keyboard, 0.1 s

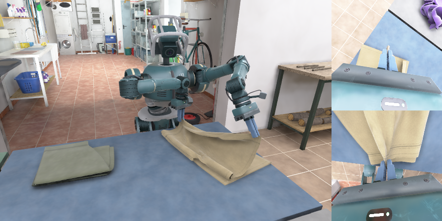R 85 503 1084, -1 100 0, -77 -1 -63, 6. L 357 414 754, 35 82 -45, -78 -2 -63, 3. Base. Camera 1383, 0 39 92, 100 -1 0

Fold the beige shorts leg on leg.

R> d1 f1 w1 k1 j1 x1 L> d4 f5 w3 k1 j1 z3
